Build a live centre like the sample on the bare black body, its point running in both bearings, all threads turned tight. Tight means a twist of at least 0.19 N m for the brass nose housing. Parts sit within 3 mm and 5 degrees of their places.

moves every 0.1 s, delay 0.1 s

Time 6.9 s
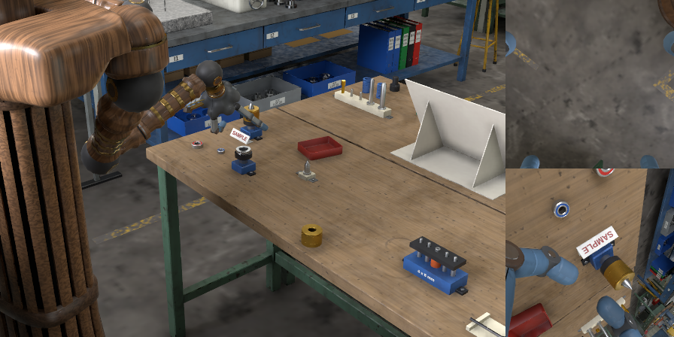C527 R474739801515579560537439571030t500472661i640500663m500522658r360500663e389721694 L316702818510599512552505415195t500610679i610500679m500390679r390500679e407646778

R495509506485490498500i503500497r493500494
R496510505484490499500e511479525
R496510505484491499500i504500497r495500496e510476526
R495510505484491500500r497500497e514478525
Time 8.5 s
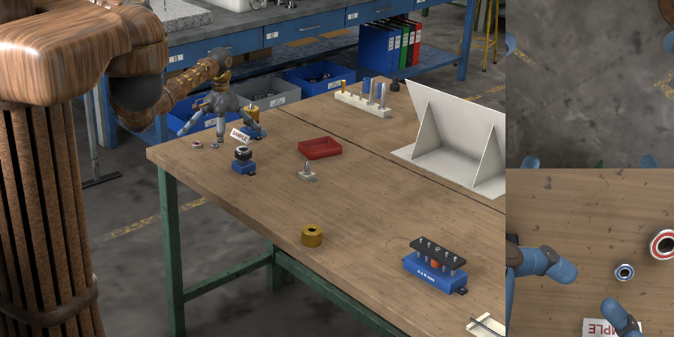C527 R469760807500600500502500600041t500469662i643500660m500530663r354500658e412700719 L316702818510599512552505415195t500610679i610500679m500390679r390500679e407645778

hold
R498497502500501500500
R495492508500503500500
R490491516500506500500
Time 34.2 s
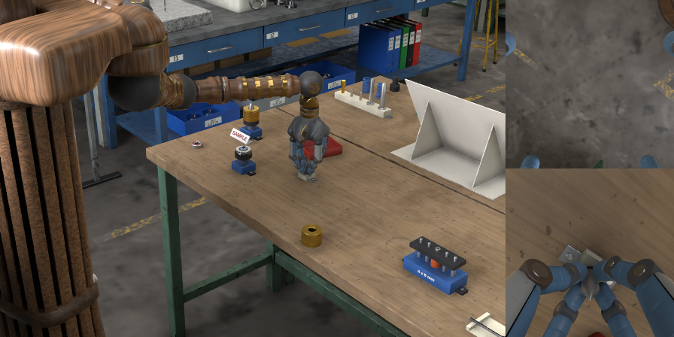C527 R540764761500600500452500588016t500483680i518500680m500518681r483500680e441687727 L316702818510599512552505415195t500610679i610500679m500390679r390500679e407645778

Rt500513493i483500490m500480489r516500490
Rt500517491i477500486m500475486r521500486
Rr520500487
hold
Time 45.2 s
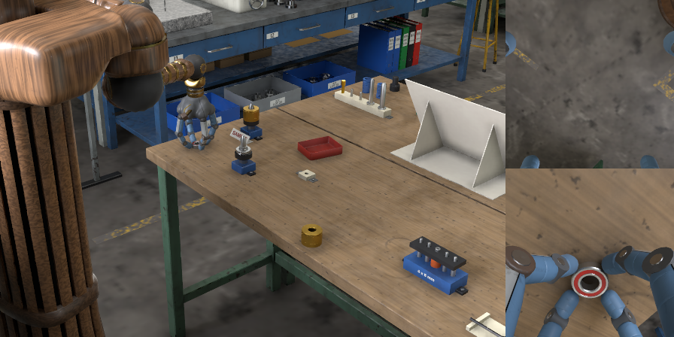C527 R446770819500600500452500588042t500469679i531500678m500531679r469500679e401682725 L316702818510599512552505415195t500610679i610500679m500390679r390500679e407645778

Rt500502500i496500500m500496500r505500500
R500501499t500501500i499500500m499500500r501500500
Rt500504498i494500497m500494497r505500497
Rt500508496i489500495m500489495r511500495
Rt500510495i485500493m500485493r515500493
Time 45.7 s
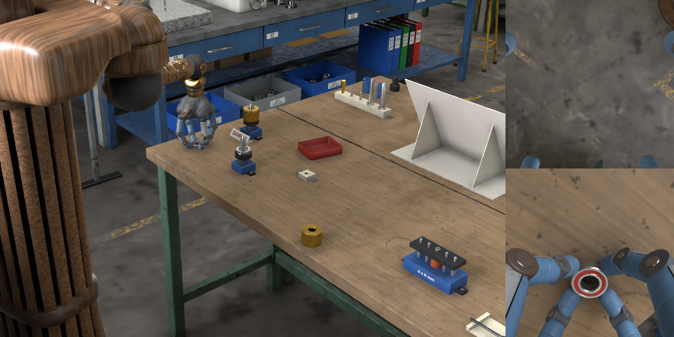C527 R446770819500600500452500588038t500471679i529500679m500529679r471500679e401682725 L316702818510599512552505415195t500610679i610500679m500390679r390500679e407645778

Rr514500493
hold
Rm500487494
hold
R500500498
R500497498
R500494498
R500488499
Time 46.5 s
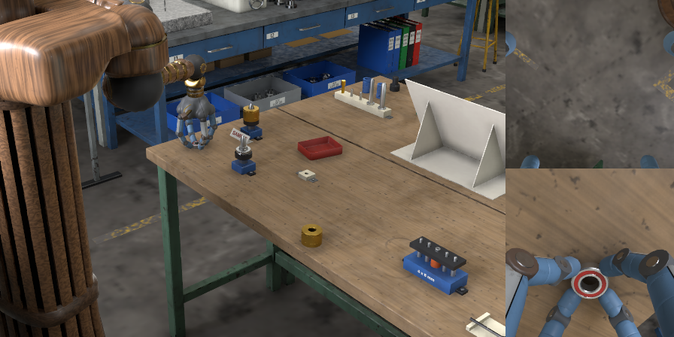C527 R446770819500600500452500588036t500472678i528500678m500528678r473500678e401682725 L316702818510599512552505415195t500610679i610500679m500390679r390500679e407645778

R500483498
R500478498
R500477498
R501481499
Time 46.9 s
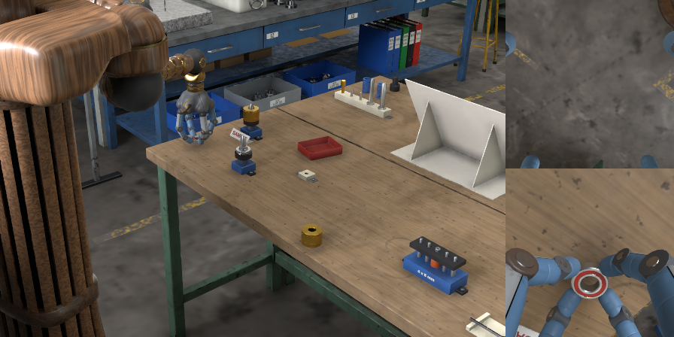C527 R446764819500600500452500588036t500472678i528500678m500528678r473500678e399680725 L316702818510599512552505415195t500610679i610500679m500390679r390500679e407645778

R501487498
R501492498
hold
hold
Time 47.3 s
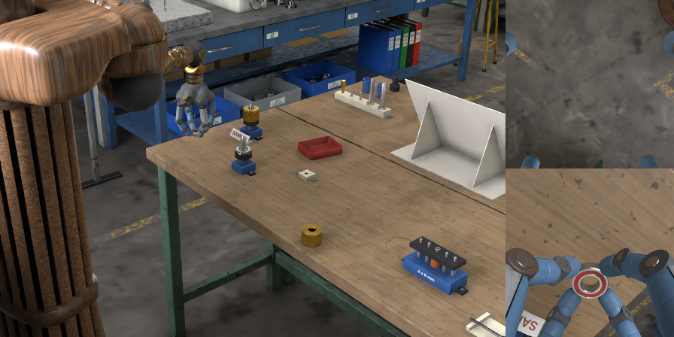C527 R446758819500600500452500588036t500472678i528500678m500528678r473500678e398678726 L316702818510599512552505415195t500610679i610500679m500390679r390500679e407645778

hold
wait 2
Re509508500
Re511513499
R500494498
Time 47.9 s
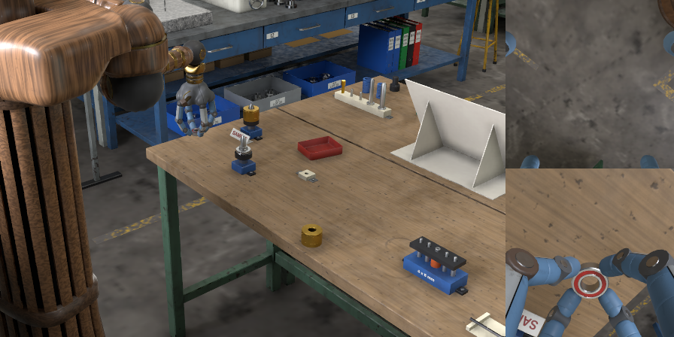C527 R446757819500600500452500588036t500472678i528500678m500528678r473500678e398679726 L316702818510599512552505415195t500610679i610500679m500390679r390500679e407645778

R500484498501500500500
R502471496504500500500
R504460493507500500500
R507454489511500499500
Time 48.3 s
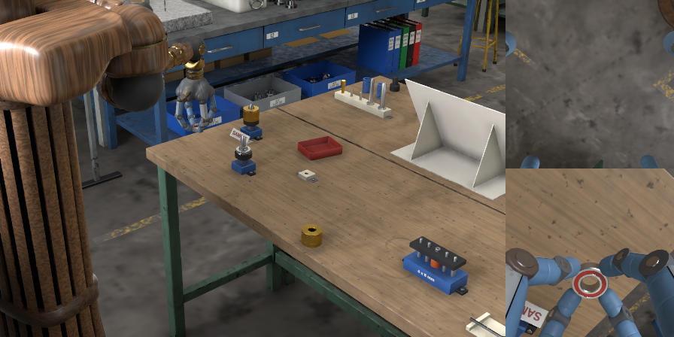C527 R447751819500600503452498588036t500472678i528500678m500528678r473500678e396680724 L316702818510599512552505415195t500610679i610500679m500390679r390500679e407645778

R510456485515500498500
R513461482516500498500e473504486
R516465480517500497500e476505486
R520467476516500497500i486499493m501487494r512501494e480507486
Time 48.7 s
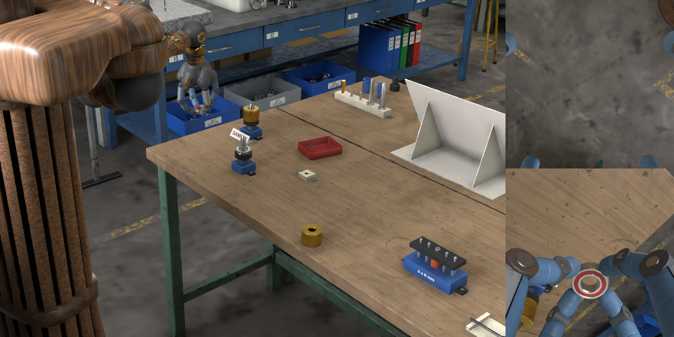C527 R451733814502597523451480585036t500472678i528500678m500528678r473500678e382681718 L316702818510599512552505415195t500610679i610500679m500390679r390500679e407645778

R524469471513501496500e487508489
R529471468508501496500e496505495
R531476465503500497500e504501502
R534482463499501497500e511500507
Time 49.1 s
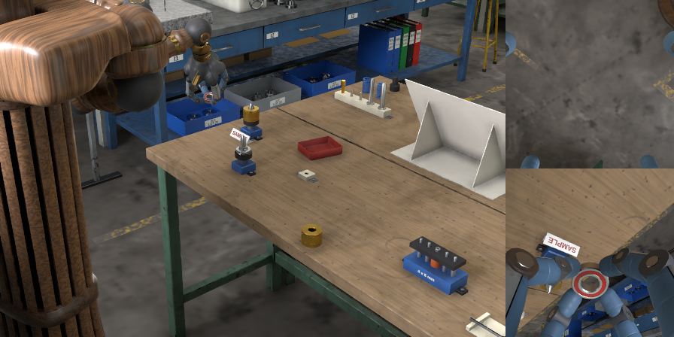C527 R461719803507590542450466580036t500472678i528499678m501528678r473500678e375684713 L316702818510599512552505415195t500610679i610500679m500390679r390500679e407645778

R535488462497501497500e515502508
R534493464493501499500e521499512
R531499467487501501500e528494517
R526504474483500503500i486500494r512499495e530487520
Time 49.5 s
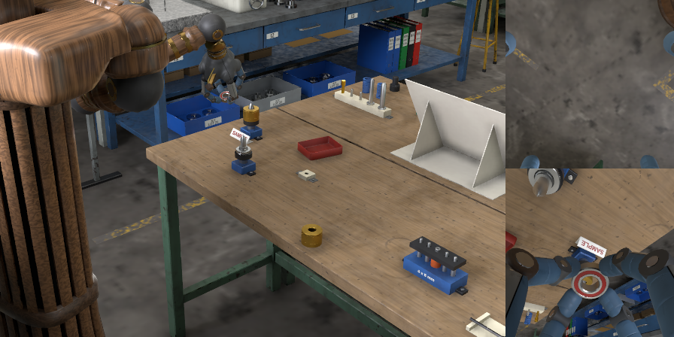C527 R476713787511591539450471582036t500472678i528499678m501528678r473500678e380684716 L316702818510599512552505415195t500610679i610500679m500390679r390500679e407645778

R522506480482500505500e526477521
R517508484482500505500e523472520
R513510487483500505500e522475517
R510512490487500504500e518476514
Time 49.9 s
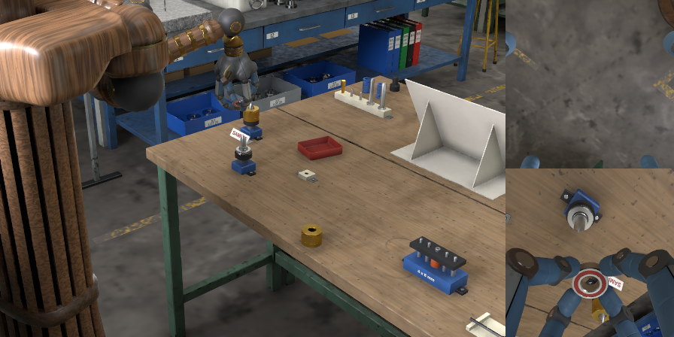C527 R485716777505599515451489587036t500472678i528500678m501528678r473500678e391676724 L316702818510599512552505415195t500610679i610500679m500390679r390500679e407645778

R507512493491500503500e512479510
R503509495495500502500e507486506
Re503495502
hold
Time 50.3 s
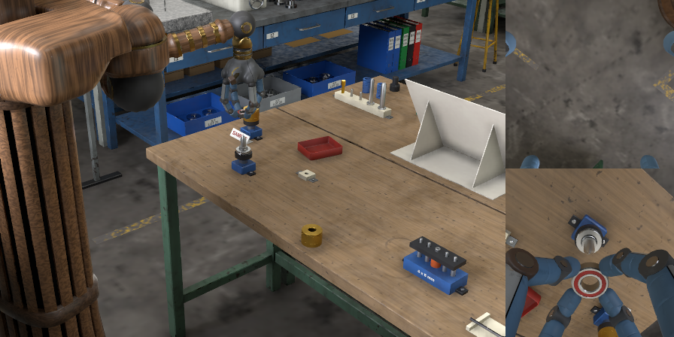C527 R488722774499600500451499587036t500472678i528500678m501528678r473500678e395667728 L316702818510599512552505415195t500610679i610500679m500390679r390500679e407645778

hold
hold
R501509499
R501521499
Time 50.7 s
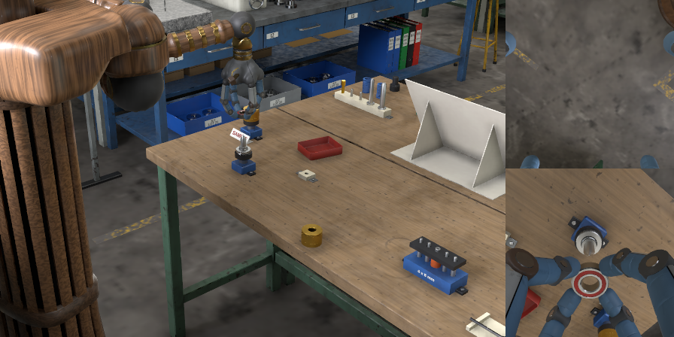C527 R488722774500600500451500587036t500472678i528500678m501528678r473500678e395667728 L316702818510599512552505415195t500610679i610500679m500390679r390500679e407645778

R500532498e501516496
R500537498500500499500e501518495
R500531498
R500522498
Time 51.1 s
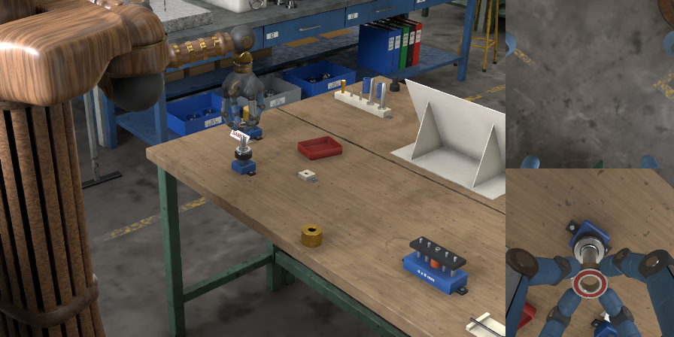C527 R488734774500600500451500587036t500472678i528500678m501528678r473500678e395674727 L316702818510599512552505415195t500610679i610500679m500390679r390500679e407645778

R500515498
R500511498
R500505499
hold
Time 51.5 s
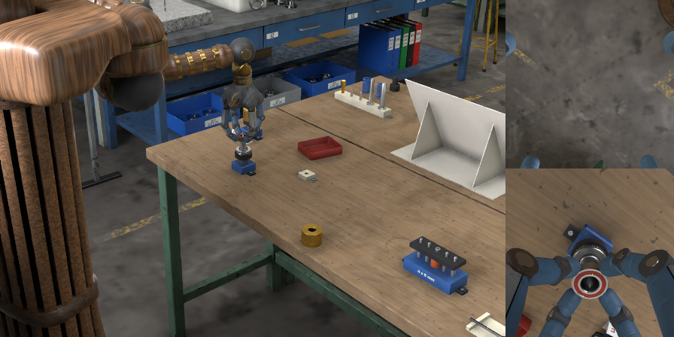C527 R488742774500600500451500587036t500472678i528500678m501528678r473500678e395678725 L316702818510599512552505415195t500610679i610500679m500390679r390500679e407645778

hold
R501500498t500507497i489501495m500490496r509500496
R501499498t500502499i496500499m500497499r503500499
Rt500499500i501500500m500501500r499500500
R501499499t500499500i501500500m500501500r499500500
R500495499t500498500i502500500m500502500r498500500
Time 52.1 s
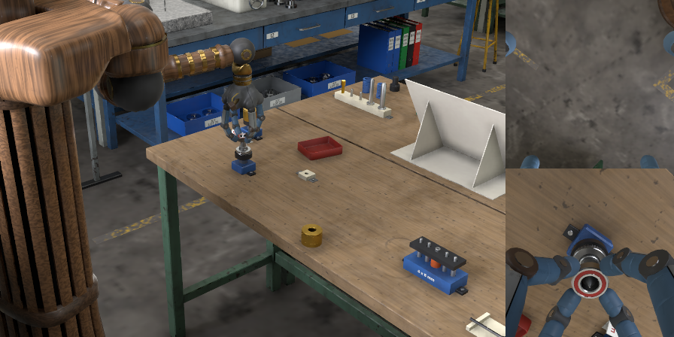C527 R488742774500600500451500587038t500471678i529500679m501529679r472500679e395678725 L316702818510599512552505415195t500610679i610500679m500390679r390500679e407645778

R500491498t500498500i502500500m500502500r498500500
R500489498t500495500i505500500m500505500r495500500
R500490499r495500500
R500493499r496500500e503493504
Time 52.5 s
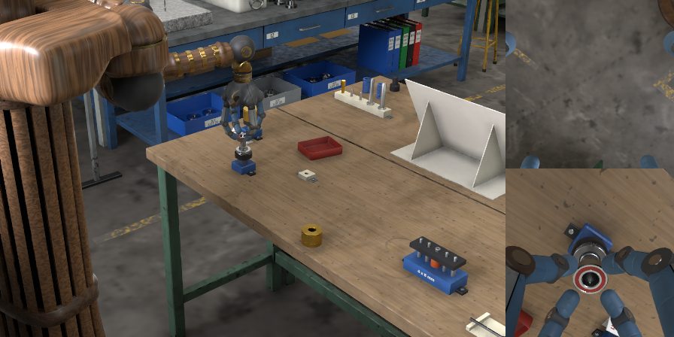C527 R488740774500600500451500587044t500468679i532500679m501532679r469500678e395677725 L316702818510599512552505415195t500610679i610500679m500390679r390500679e407645778

Rm499502500
Rt500499500
Rr499500500
Rt500512501i491500501m500491501r509500501
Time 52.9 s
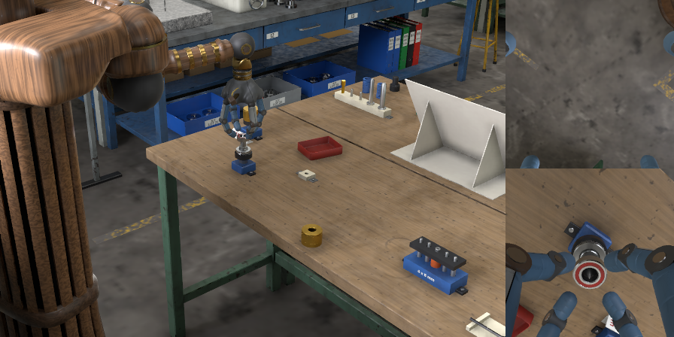C527 R488738774500600500451500587051t500465679i535500679m500535679r465500679e395676726 L316702818510599512552505415195t500610679i610500679m500390679r390500679e407645778

Rt500513501m500491501r509500501
Rt500513500i491500501m500491501r509500501
Ri490500499m500490499r510500499
hold
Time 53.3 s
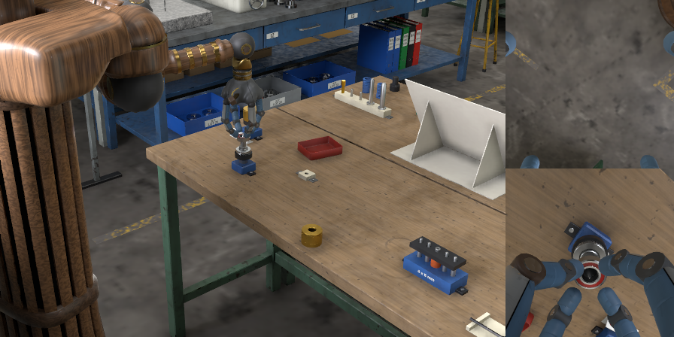C527 R488738774500600500451500587028t500478679i527500680m500526680r474500680e395676726 L316702818510599512552505415195t500610679i610500679m500390679r390500679e407645778

hold
hold
hold
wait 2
R500504498
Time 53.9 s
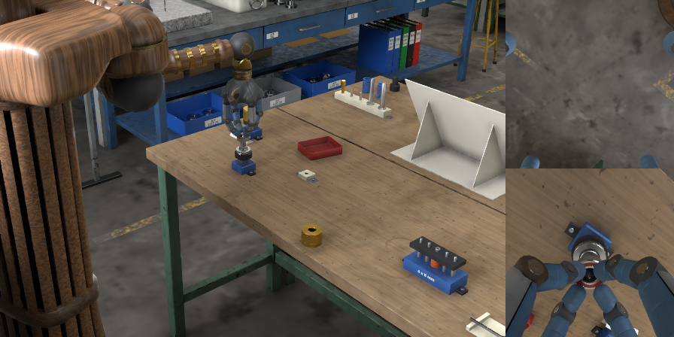C527 R488738774500600500451500587020t500480679i520500679m500520679r480500679e395676726 L316702818510599512552505415195t500610679i610500679m500390679r390500679e407645778

R500510498
R501513499
R501515499i501501500r499500501
R501518498m501501501r497501502
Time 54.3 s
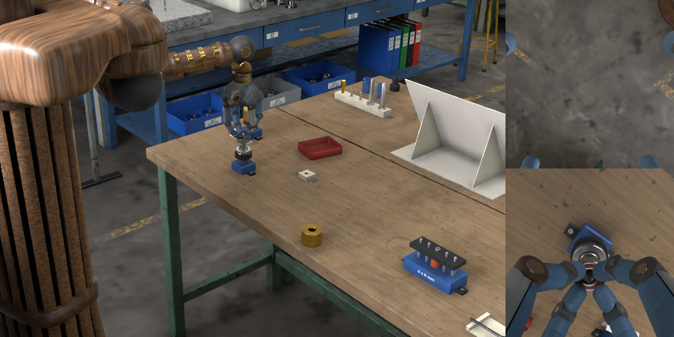C527 R488741774501600500451500587020t500480679i519499679m500519679r482500678e395677726 L316702817510599512552505415195t500610679i610500679m500390679r390500679e407645778

R501519498500500501500t500501499i502502501r496501503
R501518498i504502503m502502502r494501504
R500516498i505502503m502503502r493501504
R500516497i506502504m501504503r491502505
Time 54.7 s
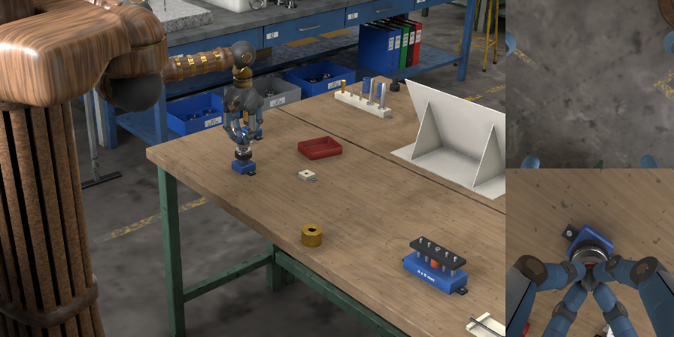C527 R488745774500600500452500587019t500480679i519500678m500519678r482500678e396679725 L316702818510599512552505415195t500610679i610500679m500390679r390500679e407646778

hold
hold
R500505498i501500500m500501500r499500500e501498501
R500493497
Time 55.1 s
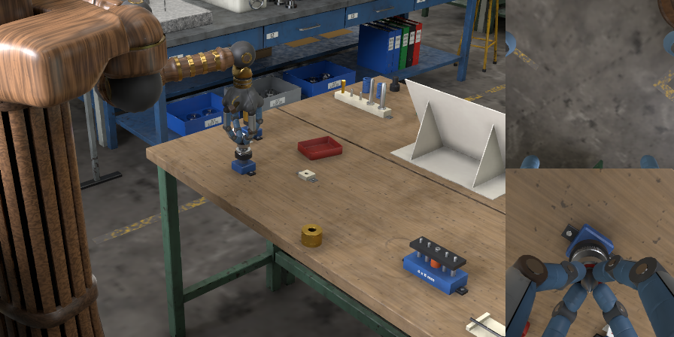C527 R488745774500600501452499587018t500480679i518500678m500519679r482500679e396680725 L316702817510599512552505415195t500610679i610500679m500390679r390500679e407646777

R501475496502500499500t500499500
R501459493505501498500t500498500i501500500m500501500r499500500
R502465486510502496500t500494500i506500500m500506500r494500500e484490497
R505479480515502494500t500489500i511500500m500512500r488500500e480500492
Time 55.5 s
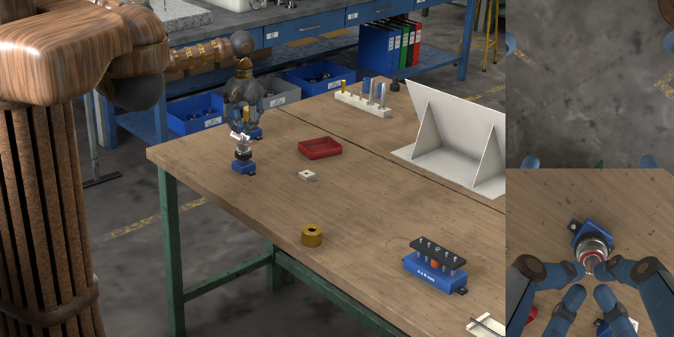C527 R489733773502600506452496588021t500479678i520500678m500520679r481500679e394676725 L317702818510599512552505415195t500610679i610500679m500390679r390500679e407645778

R508488478517503493500t500485500i516500500m500516500r483500500e478508488
R509491477517504492500t500483501i518500501m500518501r481500501e480511487
R510494475517504492500t500482501i519500501m500519501r481500501e481513486
R511495473517504492500t500488500r486500500e484515486
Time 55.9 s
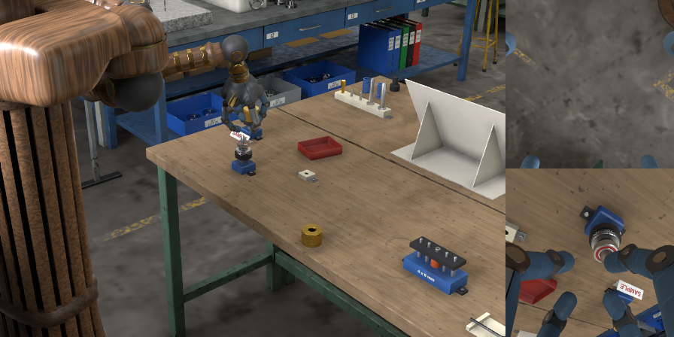C527 R492728764514594531455478587058t500461679i538500679m500538679r462500679e384677721 L316702818510599512552505415195t500610679i610500679m500390679r390500679e407645778

R512494469517504492500i508500500m500508500r492500500e486517485
R513495464516505492500e489519485
R516495458515506491500e492521485
R519496454512507492500e498520489
